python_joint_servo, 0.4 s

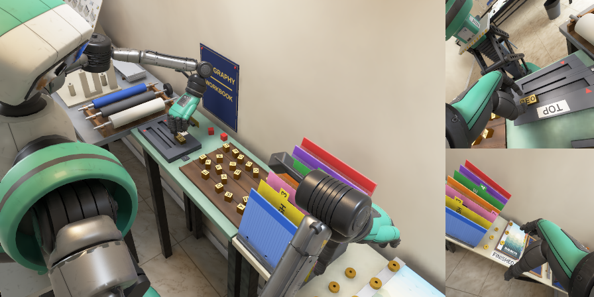R joints -7 64 53 120 75 -97 8, 380 -459 1093, 0 0 -100, 100 0 0, 96, tips 15 -12 123, 21 106 124, 4 106 125, -13 107 122, -28 104 102. L joints 88 41 -97 72 112 -105 -136, 458 246 863, -1 3 -100, 98 21 -1, 9, tips 15 -30 123, 15 -64 125, 7 -44 73, -10 -40 65, -21 -39 59. Torso joints 255. Base. Camera 24 -621 1585, 44 63 -64, 82 -58 0
right.servo_j([-0.131, 1.113, 0.921, 2.095, 1.316, -1.693, 0.146])
right.gripper.move(0.096)
right.move_thumb(0.015, -0.012, 0.123)
right.move_index(0.021, 0.106, 0.124)
right.move_middle(0.004, 0.106, 0.125)
right.move_ring(-0.013, 0.107, 0.122)
right.move_little(-0.028, 0.104, 0.102)
left.servo_j([1.538, 0.709, -1.694, 1.249, 1.963, -1.828, -2.365])
left.gripper.move(0.009)
left.move_thumb(0.015, -0.030, 0.123)
left.move_index(0.015, -0.064, 0.125)
left.move_middle(0.007, -0.044, 0.073)
left.move_ring(-0.010, -0.040, 0.065)
left.move_little(-0.021, -0.039, 0.059)
torso.move(0.255)
base.move(0.000, 0.000, 0.000)

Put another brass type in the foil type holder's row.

right.servo_j([-0.130, 1.113, 0.922, 2.096, 1.316, -1.694, 0.146])
left.servo_j([1.518, 0.640, -1.652, 1.244, 2.155, -1.534, -1.594])
left.gripper.move(0.004)
left.move_thumb(0.015, -0.031, 0.123)
left.move_index(0.015, -0.062, 0.125)
left.move_middle(0.006, -0.044, 0.073)
